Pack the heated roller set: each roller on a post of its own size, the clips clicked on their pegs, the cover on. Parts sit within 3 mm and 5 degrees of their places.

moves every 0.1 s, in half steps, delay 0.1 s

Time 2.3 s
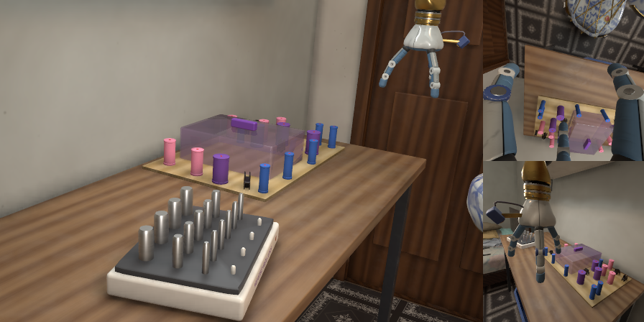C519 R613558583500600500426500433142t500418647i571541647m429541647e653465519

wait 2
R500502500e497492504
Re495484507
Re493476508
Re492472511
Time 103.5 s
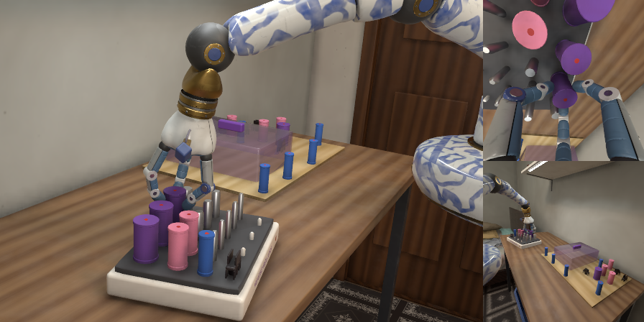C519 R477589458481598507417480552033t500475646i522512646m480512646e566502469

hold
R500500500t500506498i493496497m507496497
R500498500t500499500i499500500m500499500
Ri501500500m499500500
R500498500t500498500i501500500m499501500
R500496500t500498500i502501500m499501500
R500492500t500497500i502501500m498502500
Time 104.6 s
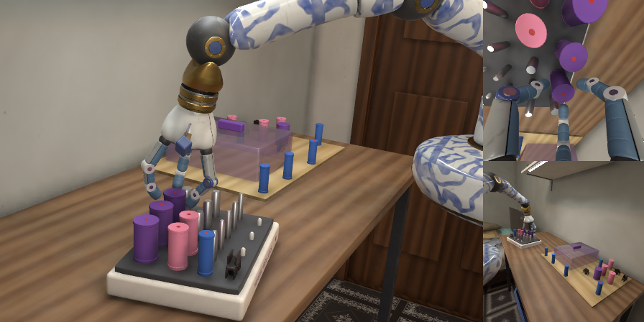C519 R477585458481598507417480553051t500466647i529516647m471517647e566500469

R512440534497504499500t500499500
R522446559497504499500
R530462582499504498500e526436526
R535478599499506498500e525440532
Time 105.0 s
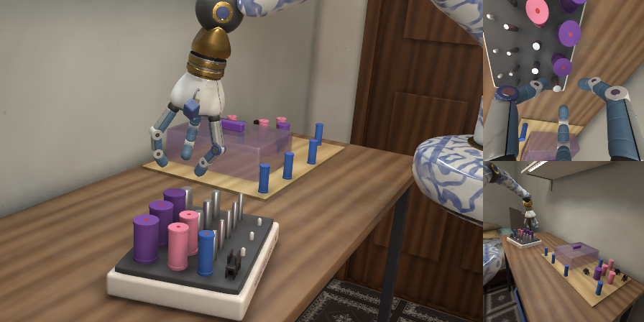C519 R480574467481598506419481555054t500465647i530517647m469518647e570490472

R535492607499506498500e522448538
R537500610499504498500
R539506609499504498500
R538508607499504498500
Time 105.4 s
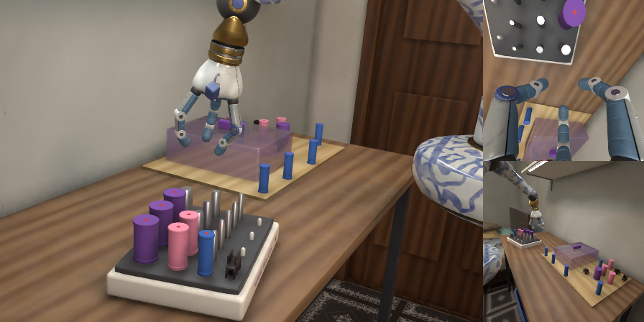C519 R487572486481598505420482558054t500465647i530517647m469518647e574478480

R538510607499504498500
R539510609499504498500
R539508609499506498500
R538508607499506498500
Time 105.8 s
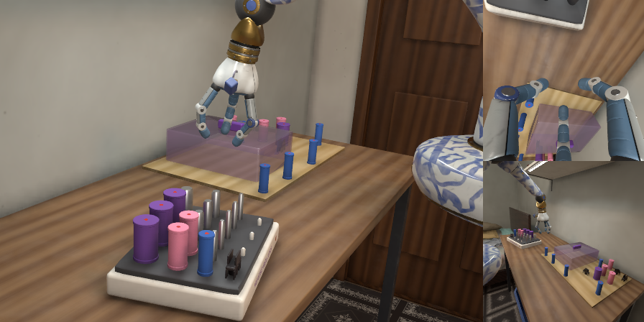C519 R496574511482598504422483560054t500465647i530517647m469518647e577472491

R538508607498504497500
R538508607499504498500
R539508609499504498500
R538508607497504499500
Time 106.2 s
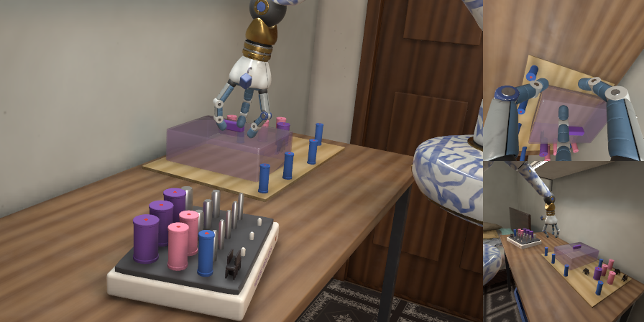C519 R505576533483598504424484563054t500465647i530518647m469518647e578469503

R538508607497504499500e502502552
R539508609499506498500
R539508606
R538508607499504498500
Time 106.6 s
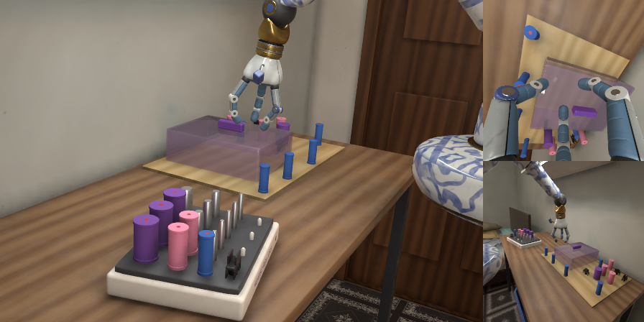C519 R513578556484599503426486566054t500465647i530518647m469518647e579469514

R539508609500504500500
R539508609500504500500
R539508606499506498500
R538508607
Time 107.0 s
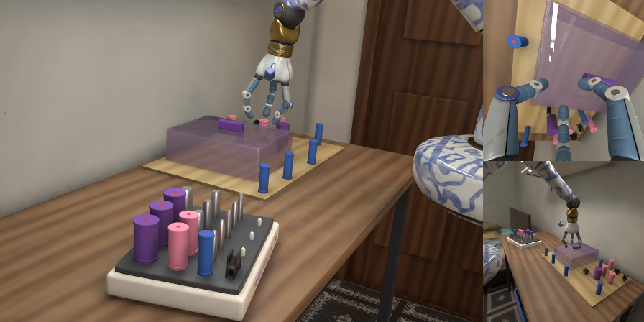C519 R520580575484599502427487568054t500465647i530518647m469518647e579472527

R538512607498504501500
R538514607498504501500
R538518605499504498500
R537522603499504498500
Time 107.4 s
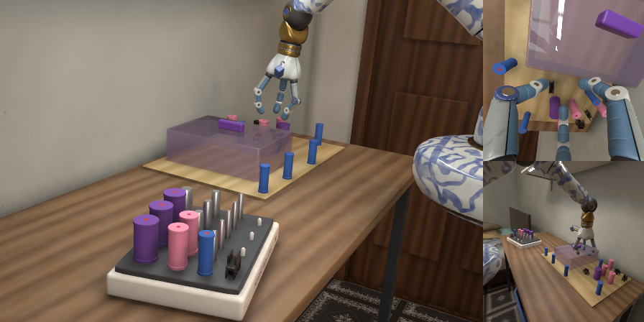C519 R528582598485599501430489570054t500465647i530518647m469518647e581478541

R532530594500506500500
R530534582
R522532559500504500500
R514524538
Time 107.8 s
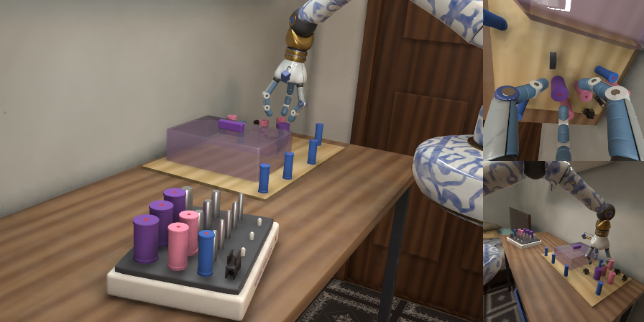C519 R536589619486599500432490573054t500465647i530518647m469518647e582489554

R505514518
hold
hold
hold
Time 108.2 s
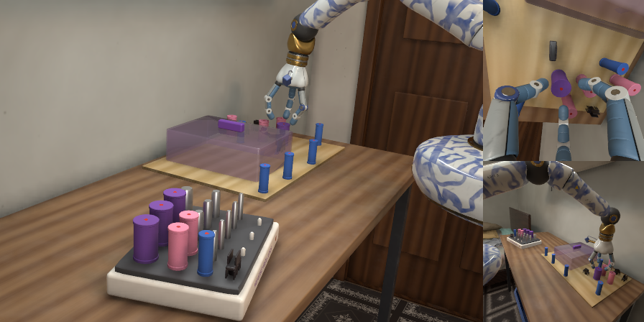C519 R537591622486599500433490573054t500465647i530518647m469518647e583494558

R500500500
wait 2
R501518502t500505500i495497500m505497500
R502536503
R502538503t500505500i495497500
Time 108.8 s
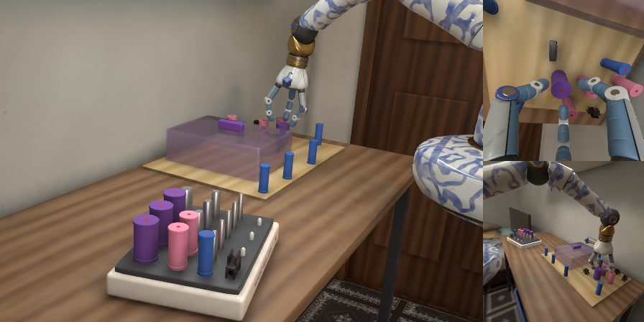C519 R537594622486599500433490573050t500467647i528516647m471517647e582494558

R502528499t500505500i495497500m505497500
R502514499t500505500i495497500m505497500
R500506500t500505500i495497500m505497500
Rt500505500i495497500m505497500
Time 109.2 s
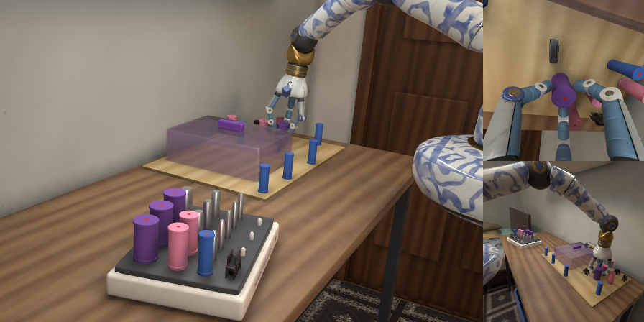C519 R537599623486599500433490573037t500473647i523513647m477513647e582497560

Rt500501500i498499500m501499500
Rt500505498i494496497m506496497
Rt500509496i488493494m511493494
Rt500512495i485491492m515492493
hold
